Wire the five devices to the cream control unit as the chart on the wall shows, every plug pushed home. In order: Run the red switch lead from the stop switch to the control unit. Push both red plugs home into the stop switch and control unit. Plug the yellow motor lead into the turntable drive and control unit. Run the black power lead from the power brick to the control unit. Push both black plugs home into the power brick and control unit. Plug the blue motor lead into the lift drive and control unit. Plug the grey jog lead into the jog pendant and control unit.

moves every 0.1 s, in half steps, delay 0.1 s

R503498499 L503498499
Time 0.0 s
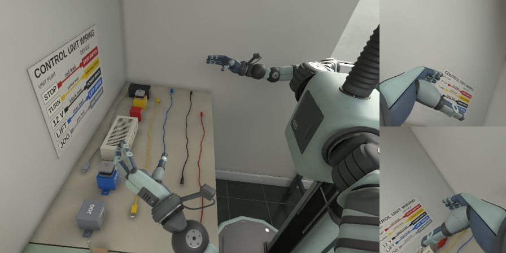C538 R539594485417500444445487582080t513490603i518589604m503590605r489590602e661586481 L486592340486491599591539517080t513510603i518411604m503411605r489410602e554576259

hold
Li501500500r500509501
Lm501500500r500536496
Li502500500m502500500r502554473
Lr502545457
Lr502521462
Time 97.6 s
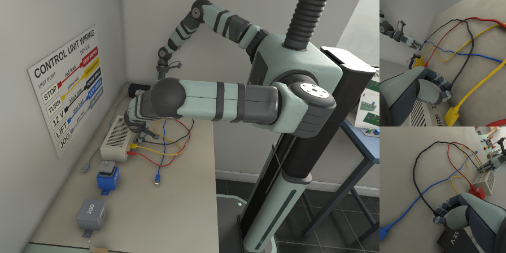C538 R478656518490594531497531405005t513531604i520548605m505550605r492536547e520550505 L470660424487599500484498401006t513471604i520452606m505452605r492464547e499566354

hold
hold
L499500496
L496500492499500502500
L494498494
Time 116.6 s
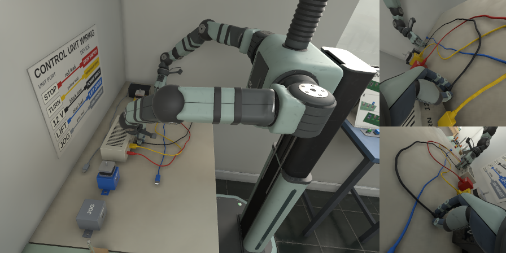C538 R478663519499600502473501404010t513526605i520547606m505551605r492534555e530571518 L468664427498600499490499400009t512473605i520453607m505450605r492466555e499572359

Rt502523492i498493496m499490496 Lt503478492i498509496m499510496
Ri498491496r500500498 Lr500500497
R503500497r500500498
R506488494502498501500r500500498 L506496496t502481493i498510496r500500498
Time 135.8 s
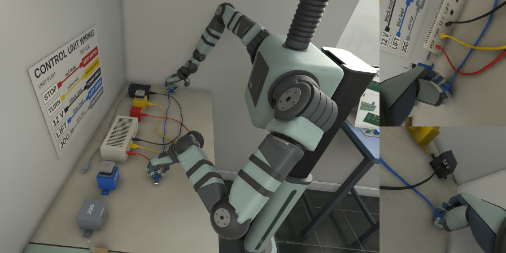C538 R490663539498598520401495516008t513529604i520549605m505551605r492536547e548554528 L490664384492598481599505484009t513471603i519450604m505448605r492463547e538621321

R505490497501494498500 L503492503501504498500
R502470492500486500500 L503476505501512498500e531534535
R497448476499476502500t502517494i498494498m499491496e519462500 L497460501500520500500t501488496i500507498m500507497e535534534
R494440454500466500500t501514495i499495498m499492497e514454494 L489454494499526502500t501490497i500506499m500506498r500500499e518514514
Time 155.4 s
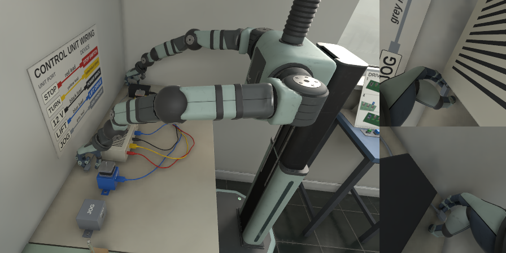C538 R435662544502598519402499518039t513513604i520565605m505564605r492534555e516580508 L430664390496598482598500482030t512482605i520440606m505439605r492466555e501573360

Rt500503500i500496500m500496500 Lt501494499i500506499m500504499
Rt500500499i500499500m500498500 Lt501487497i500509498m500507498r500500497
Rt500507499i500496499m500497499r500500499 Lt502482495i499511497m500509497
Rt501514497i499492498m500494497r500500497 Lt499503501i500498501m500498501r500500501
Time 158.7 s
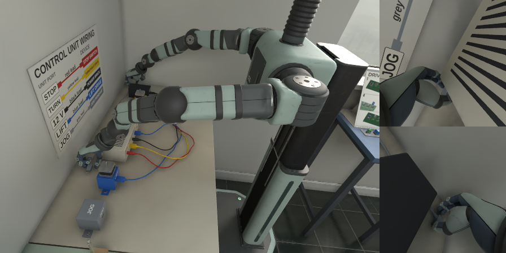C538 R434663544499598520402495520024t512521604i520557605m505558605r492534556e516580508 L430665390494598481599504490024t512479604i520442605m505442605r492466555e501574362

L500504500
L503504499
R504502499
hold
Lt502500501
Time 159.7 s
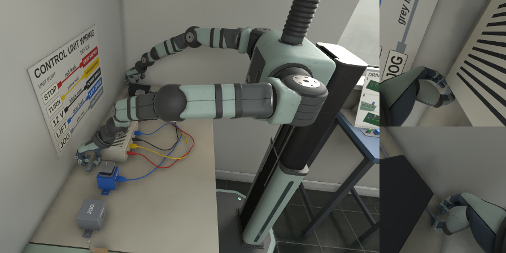C538 R434660544500598520402496520025t512521604i520561606m505558605r492534556e516575509 L429661390494598481599504490025t513479605i520442605m505442605r492466555e500572360

R505464497503496505500 L500468500500512506500
R504476501501496504500 L500480500501510504500
R500486500501498504500 L500488500
L500494500
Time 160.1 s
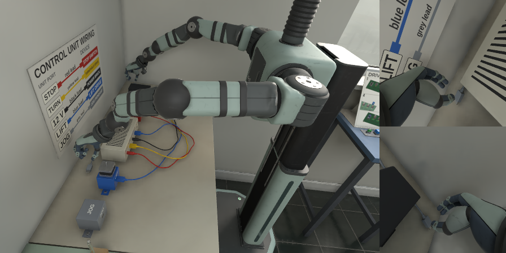C538 R434653545496598521402492517024t512521604i520558605m505558605r492534556e517567511 L429654391488598482598508482024t513479604i520442605m505442605r492466555e501567356

L501496498500502500500
L503498499
hold
hold
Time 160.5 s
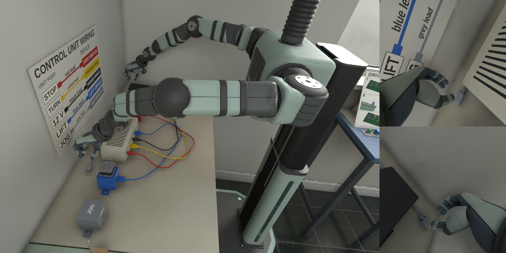C538 R434652545495598521402491517024t512521604i520558605m505558605r492534556e517567512 L429653391488598482598508481025t513479604i520442605m505442605r492466555e501566356

R505512497499500496500 L503516497501494498500
R506530496498502493500 L504534495499488496500
R504540493498502493500 L502544494499486496500
R504538495499502496500 L501542496499488496500
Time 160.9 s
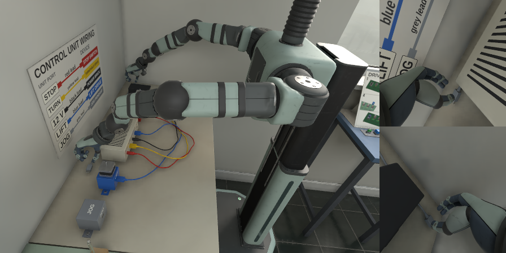C538 R434657544498598520402494518024t512521604i520558605m505558605r492534556e516571510 L429658390491598481599506486025t513479604i520442605m505442605r492466555e500569358

R505528497 L503532497
R505516497 L505520497500498500500
R505506497 L503510497
L503504497
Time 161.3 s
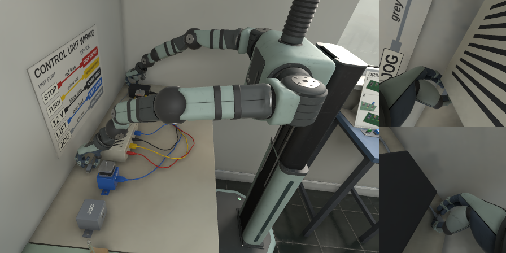C538 R434663544500598520402496519024t512521604i520557605m505558605r492534556e516579508 L429665390493598481599505490024t512479604i520442605m505442605r492466555e501575362

Ri499500501
R503502497
Lt501500501
hold
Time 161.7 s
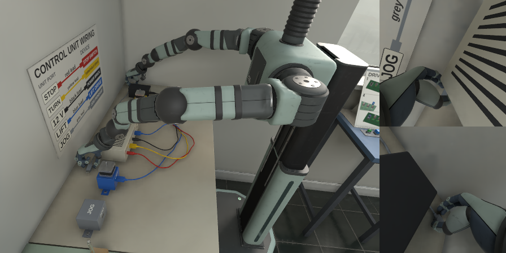C538 R434663544499598520402495519023t512521604i519557605m505558605r492534556e516580508 L429665390493598481599505491024t512479604i520442605m505442605r492466555e501575362

R505500497 L501500496t501501501
R505484497i501501500 L501482498
R504468499 L503460499
R504456501501500503500 L502450501501506504500
R506456500501498504500 L504456499500512506500
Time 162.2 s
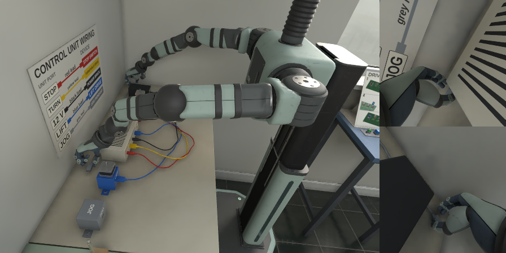C538 R434660544500598520402496519024t512521604i520558605m505558605r492534556e516575509 L429661390494598481599504490025t513479605i520442605m505442605r492466555e500572361

R504464499503498505500 L504470499500512506500
R503476499503498505500 L502480501501510504500t499500499
R501486498 L500490500
R501492498
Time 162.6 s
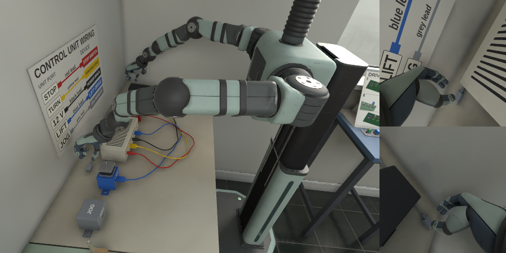C538 R434653544496598522402492517024t512521604i520558605m505558605r492534556e516568511 L429654391488598481598509482025t513480605i520442605m505442605r492466555e500566357

L503496499
hold
hold
hold
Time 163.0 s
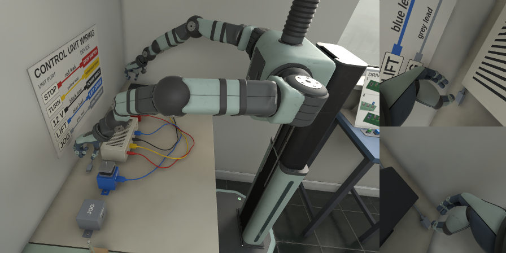C538 R434652545496598521402492517024t512521604i520558605m505558605r492534556e516567511 L428654391488598481598509482025t512480604i520442605m505442605r492466555e500566357

R505514497499500497500 L501518496501496498500
R506530496499502496500 L502536494501490496500
R506540496499502496500 L502544494500488494500
R503536497499502497500 L501542496500490494500
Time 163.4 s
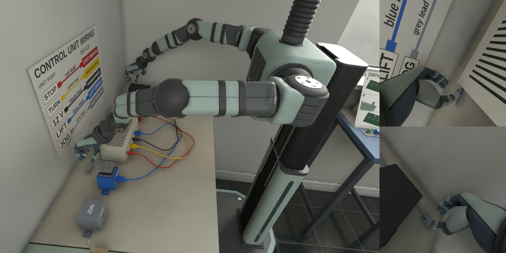C538 R434657544498598521402494518024t512521604i520558605m505558605r492534556e516573509 L429659390491598481599507487025t512480604i520442605m505442605r492466555e500571360

R505528497 L504532495501494498500
R506516496 L505520497
R506506496500500500500 L503510497
L503504497500500500500
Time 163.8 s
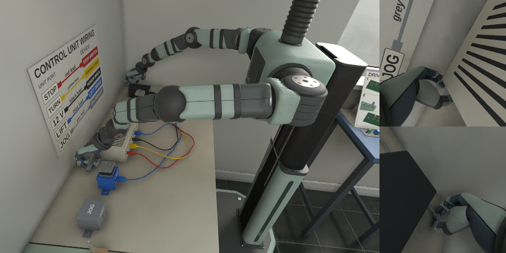C538 R434663544499598520402495519024t512521604i520557605m505558605r492534556e516579508 L428665390493598481599505490025t512480604i520442605m505442605r492466555e501575362

R505502497 L503504497t501500501e502516501
Le502514501
Lt501500501
hold
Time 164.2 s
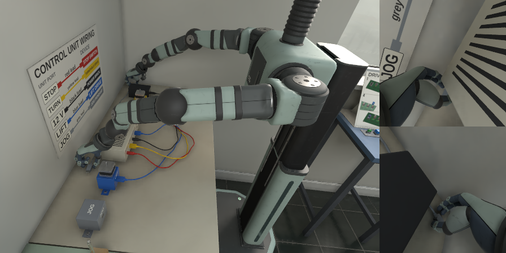C538 R435663544499598520402495519024t512521604i520558605m505558605r492534556e516579508 L429665390493598481599505490025t512479604i520442605m505442605r492466555e501576362

R505498497i499500500 L503502497
R505484497 L503482497t501500500
R503468499 L503460499
R502456501501500503500 L502450501501508504500
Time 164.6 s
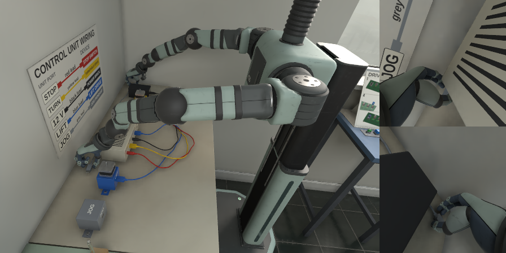C538 R435662544499598520402496519024t512521604i519558605m505558605r492534556e516578508 L429664390494598481599504490024t512479605i520442605m505442605r492466555e501574361

R504456499503498505500i501500500 L506458502500514506500
R503464499503498505500 L506470500500512506500
R503476499501498504500 L502480501501510504500
R503488499 L500490500
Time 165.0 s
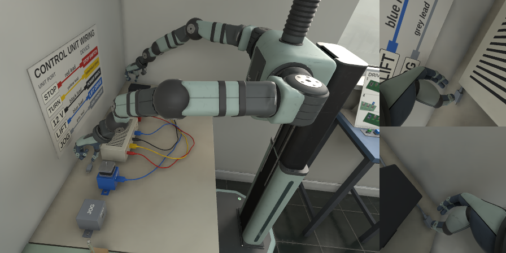C538 R434653544496598521402492518024t512521604i520558605m505558605r492534556e516568511 L429655391488598482598509483024t513479605i520442605m505442605r492466555e501567356

R501492498 L502496501
L503496499
hold
hold
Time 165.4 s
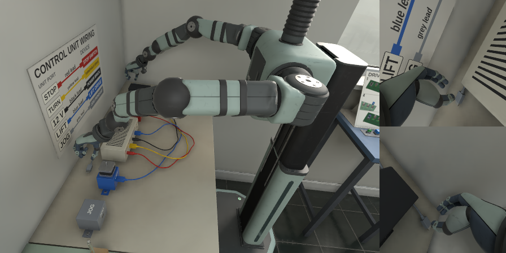C538 R434652545495598521402492517024t512521604i520558605m505558605r492534556e516567511 L428654391488598482598509481024t513479605i520442605m505442605r492466555e501566356

hold
R505514497501500498500 L501516496501494498500
R506530496499502496500 L502534494499488496500
R506540494499502496500 L504544495500488494500
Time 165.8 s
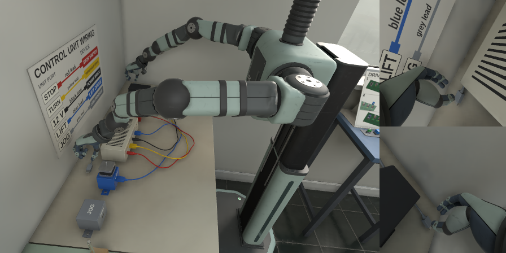C538 R434655544497598521402493517024t512521604i520558605m505558605r492534556e516568511 L429656390489598482598508484024t513479605i520442605m505442605r492466555e501567356

R506536496499502496500 L501540496500488494500
R506528496 L501532496
R506516496 L503522497
R505506497 L504512495
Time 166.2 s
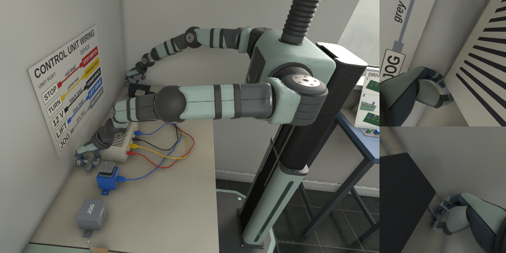C538 R435663544500598520402496519024t512521604i520558605m505558605r492534556e516577508 L428664390494598481599504490024t513479605i520442605m505442605r492466555e501574362

hold
R503502497 L503506497
Lt499501500
hold
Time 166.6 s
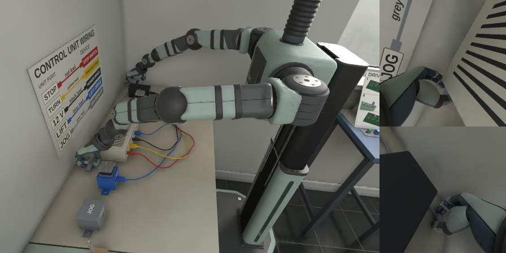C538 R435663544499598520402495519024t512521604i520557605m505558605r492534556e516579508 L428665390494598481599504490024t513479604i520442605m505442605r492466556e501575363

hold
R505484497i499500500 L503482497
R505468497 L503460499
R502456501501500503500 L502450501501508504500
R504458499503498505500 L506458502500514506500
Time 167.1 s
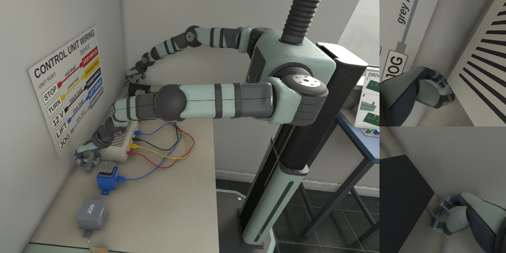C538 R434660544499598520402495518024t512521604i519558605m505558605r492534556e516575509 L428661390494598481599504490025t512479604i520442605m505442605r492466556e500572361

R504464499503498505500i501500500 L506468502500514506500e502486475
R502476501501498504500 L504480501501510504500e501494484
R500486500 L501490498
R503494499501500503500 L500494500499502502500
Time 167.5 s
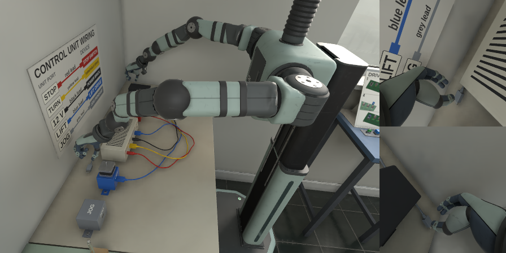C538 R434653545496598521402492517024t512521604i520557605m505558605r492534556e516568511 L429654391488598482598508481025t512479604i520442605m505442605r492466555e501567356

R503494499
hold
R503496497
hold
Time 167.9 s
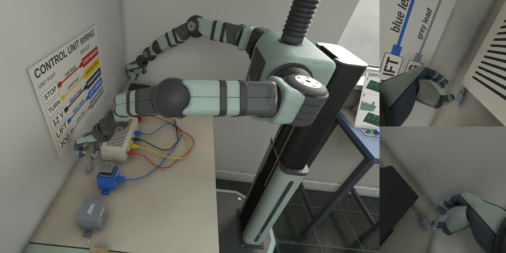C538 R434652545495597522402491517024t512521604i520557605m505558605r492534556e516567511 L428654391487597482598509480025t512479604i520442605m505442605r492466555e501566356

hold
hold
R504514495499500496500 L504516495501494496500
R506530494498502493500 L504532493502488494500
R506538494498502493500 L504542495500486494500
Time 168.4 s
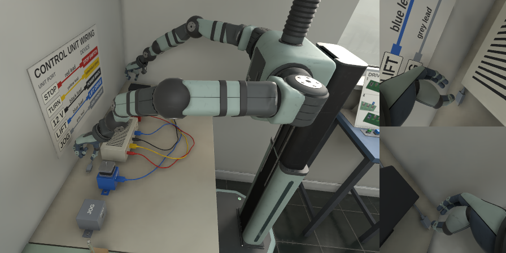C538 R434654545496598522402492517024t512521604i520557605m505558605r492534556e516568511 L429655391489598482598508482025t512479604i520442605m505442605r492466556e500567356

R504536495497502495500 L501542496500488494500
R504528495 L503534497501492496500
R505516497 L503522497
R505506497 L503510497
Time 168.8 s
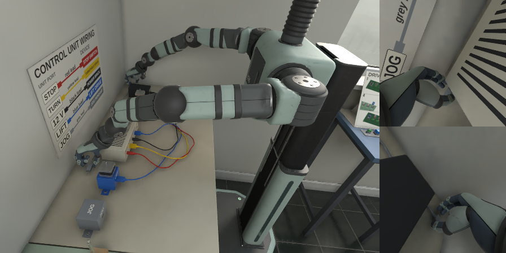C538 R435662544500598520402497519024t512521604i520557605m505558605r492534556e516578508 L429664390495598481599504490025t512479604i520442605m505442605r492466556e501574362

L504504495
Lt501500500
hold
hold
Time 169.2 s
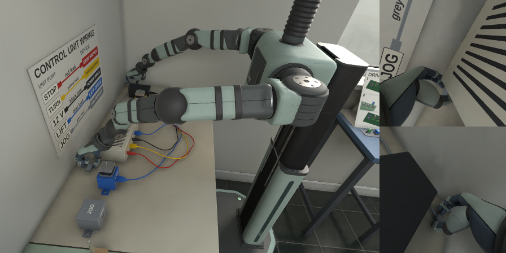C538 R435663544499598520402496519024t512521604i520558605m505558605r492534556e516579508 L429665390494598482600504491024t512479604i520442605m505442605r492466556e501575362

R506502496t500503500i500498500m500496499 L503504499t500497500i500503500m500503500
Rt500505500i500496500m500494500 L504502499t500496500i500505500m500505500
hold
Rt500504500i500496500m500495500 Lt501496500i500505500m500505500
Rt500504500i500495500m500495500 Lt500496500i500506500m500505500
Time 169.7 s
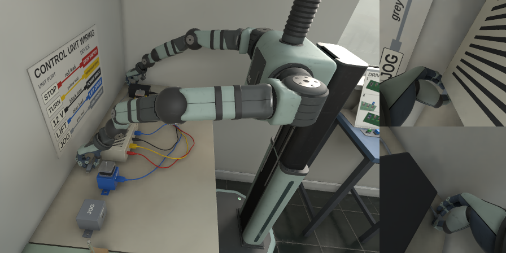C538 R434663544499598520402495519016t512525604i520555605m505552606r492534556e516579508 L429665390494598482600504491017t512476604i520446606m505446605r492466556e501575362

Rt500499500m500499500 Li500506500m500505500
Ri500495500 Lt500501500i500507499m500501500
Ri500495500 Li500507500m500499500
Ri500494500 Li500507500
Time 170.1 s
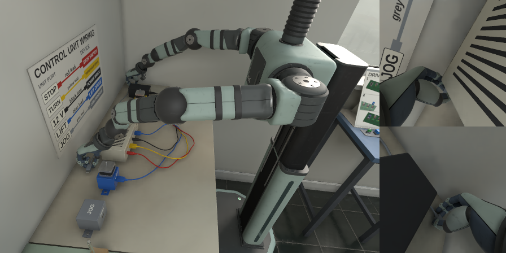C538 R434663544499598520402495519014t512524605i520552605m506551606r492534556e516579508 L429664390494598482599504491012t512475605i520450606m505449606r492466556e501575362

Ri500494500 Li500507499
Ri500493500 Lt501492498i499504497m500504498r500500499
Rt500502499m500498499 Lt502484496i498506497m500508497r500500497
R508504496t501509498i499495498m500495498r500500499 Lt503479493i498507496m499510496
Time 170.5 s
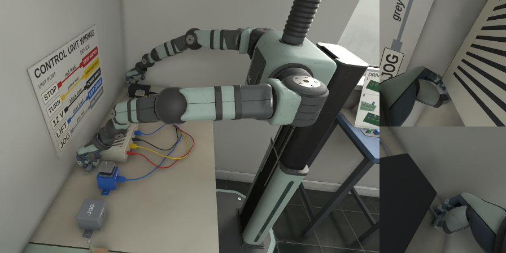C538 R434662544499598520402495519013t512524604i521547606m505551606r492534556e516579508 L429664390494598482599504491012t512477604i521455606m505449605r492466555e501575362

Rt502517495i498493496m499492496r500500497 Li498509496m499508497
Rt502520494i497492495m499491496 Li498510496r500500498
Ri497491496m499490496 Lt502482494m500509496r500500498
Rr500500498 Lr500500498
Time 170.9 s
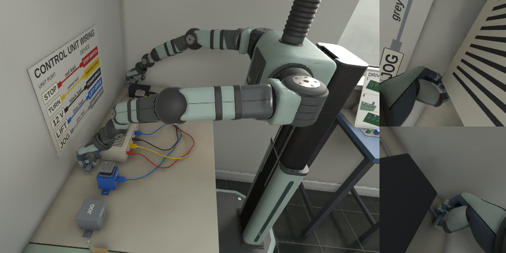C538 R434663544499598520402495519009t512526604i520546605m505550605r492534553e516579508 L429665390494598482599504491009t512473604i520454605m505450605r492466552e501575362

R507500498r500500498 L504502499
R505486497t502519493r500500498 L506488502r500500498
R506464494 L505468504
R505434491t502515496i499492497m500492497r500500498 L503440505t502486495i498508497m500507497r500499498
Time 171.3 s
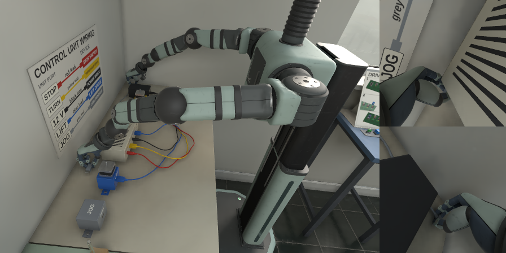C538 R435662543500598520402496519008t512526604i519546606m505549605r492534551e516578508 L429664391495598481599504491009t512474604i521454605m505450605r492466550e501574362

R506414489t502513496m500493497 L504424506t502487496i498507497r500499498
R503396490m500492497r500500498e509416511 L505408504
R504384493t501514496r500501498e518416514 L504396501r500499499e501440484
R515382492e525408512 L507388498e506440481
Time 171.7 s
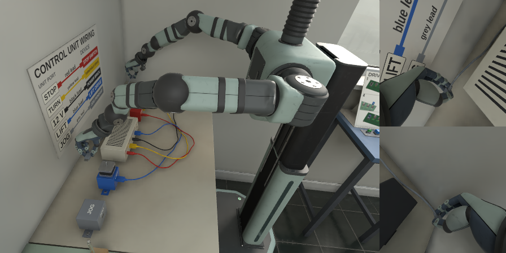C538 R435645542500598520402496518009t513526604i520545606m505550606r492534549e516559511 L429649392494598481599504491009t512474604i521454605m506450605r492465548e500564359

R532388487500498500500 L516390497
R563416480500492500500 L545410491500506500500
R597456468498484499500r499501499 L580440486500512500500
R617484458498482499500t502516495i498492497m499492496 L604470479500516500500t502485495i498508497
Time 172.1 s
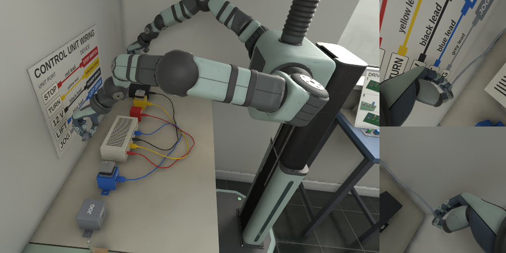C538 R441623540499598520401496516009t512526605i520545605m506549606r492535548e526537515 L433627392494598481599504489009t512474604i521454605m506450605r492464547e503549352

R619498450498480499500t502518494i498491497m499491496 L614492478500518500500t502483495m499508497e530480426
R615506443498474499500t502520493i498490496m499490495 L616506472501522498500t502482494i497509497m499509497e534494423
R609510436498466499500 L610510471501528498500t502481493i497510496m499509496e539502418
R607514430498462499500i497490496 L610516466499534497500m499510496e548510410
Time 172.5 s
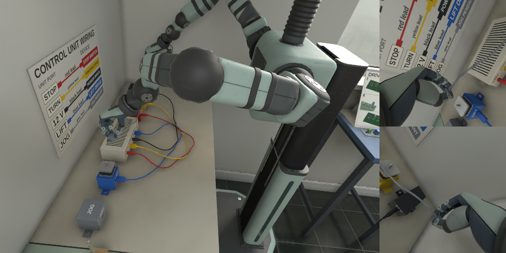C538 R466622531495598520400495500008t512526605i521545606m505549606r491536547e544526523 L456623387491598482597505475009t512474604i521454606m506450605r492464547e510543336

R602514424498460499500t502519494i497491497m500490496 L611518462498538499500t502482494m499509496e558524405
R592518418500458500500t502517495i497492497m500491497 L603526455500540500500t502484495i497508497m499508496r500499499
R579524412500454500500t502515495i498492497m500492497 L591534447501544498500t502486496m499507497
R551530407500448500500t502516495m499491496 L563538449501550498500
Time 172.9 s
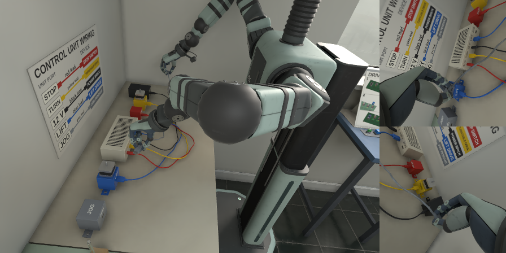C538 R489626513489598518406496466008t512526605i520545606m506549606r491536547e558525530 L481628378486598485584504447009t512474604i521455606m506451605r492464547e529552308

R524536407500442500500e474538515 L532538454500556500500
R506544405498438499500 L508542454499558502500t502483495i498509497m499508497
R495548404498438499500t502518495i497491497m499490496 L499544451499558502500t502484495i498508497
R493546403500438500500t502520493i497490496m499490495 L497546451498558499500t502483494i498509496m499509496
